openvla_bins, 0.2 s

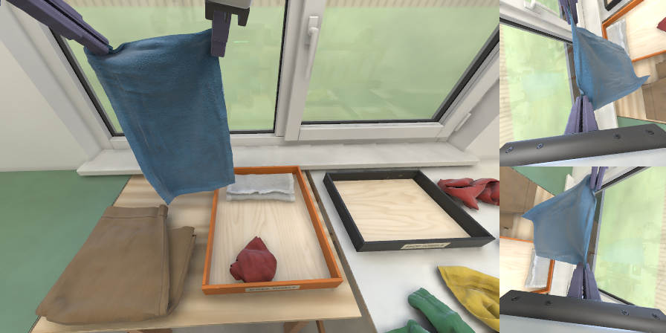R -57 -218 325, -24 8 97, -2 -100 8, 3. L -268 -216 316, 18 6 98, 3 100 -6, 3. Base. Head 0 41. Camera 529, 0 -75 -66

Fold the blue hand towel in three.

129 126 128 130 130 127 0 128 128 128 128 128 128 0 128 128 128 128 128
